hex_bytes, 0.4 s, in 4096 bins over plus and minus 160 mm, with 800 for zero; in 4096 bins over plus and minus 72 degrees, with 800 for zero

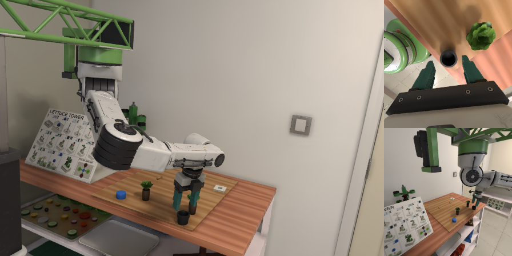R 21 486 971, -10 98 14, 82 0 57, 61. Base. Camera 570, 2 21 98, 100 -10 0

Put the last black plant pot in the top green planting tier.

7E38068FA80080080059B800800800
